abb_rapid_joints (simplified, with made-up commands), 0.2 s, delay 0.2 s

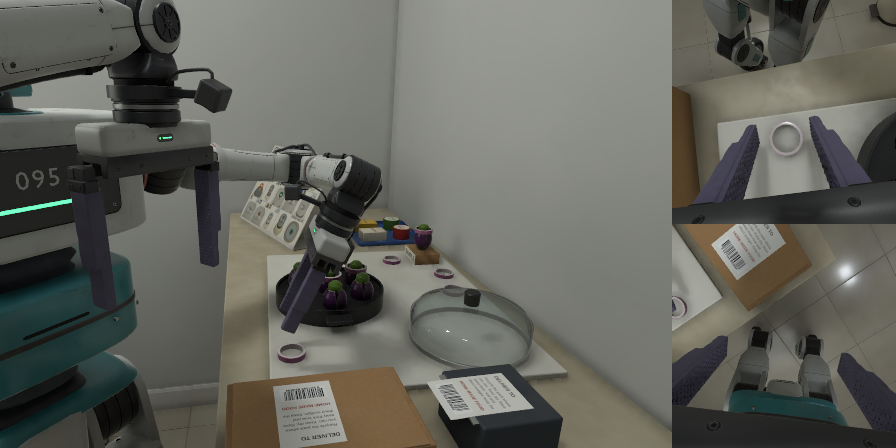R joints 109 5 -74 101 -67 102 -79, 302 41 257, 0 0 -100, 0 -100 0, 128. L joints 55 76 -53 119 109 -101 84, 288 293 92, -33 -27 -90, -64 77 1, 59. Torso joints 373. Base. Camera 707 -259 455, -49 82 -28, 85 52 2
T_ROB_R: MoveAbsJ [109.3,4.9,-74.5,101.2,-67.3,102.2,-78.6], v10, fine, tool0;
T_ROB_R: g_MoveTo 128.0;
T_ROB_L: MoveAbsJ [54.9,75.8,-52.9,118.8,109.3,-100.7,83.9], v10, fine, tool0;
T_ROB_L: g_MoveTo 59.0;
Set_torso [373.1];
Set_base [0.0,0.0,0.0];

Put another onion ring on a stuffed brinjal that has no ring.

T_ROB_R: MoveAbsJ [109.2,5.0,-74.5,101.2,-67.3,102.2,-78.6], v10, fine, tool0;
T_ROB_L: MoveAbsJ [54.1,75.8,-53.2,118.9,108.5,-99.4,83.5], v20, fine, tool0;
